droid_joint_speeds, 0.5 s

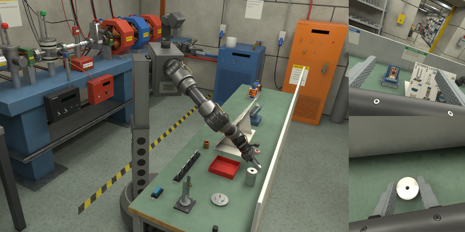R joints 43 59 -86 88 -10 -49 -65, 549 -521 22, 59 -35 -73, -50 -87 0, 39. L joints 0 55 42 120 -60 20 -96, 473 416 484, 72 -69 -7, -68 -72 14, 110. Torso joints 850. Base. Camera -287 -1776 1009, 21 88 -44, 98 -21 5

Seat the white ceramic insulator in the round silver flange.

[-0.15, 0.37, 0.17, 0.62, -0.34, -0.43, 0.54, 0.74, 0.00, 0.00, -0.01, 0.00, 0.00, 0.00, 0.00, 0.00, 0.000, 0.000, 0.000, 0.000]
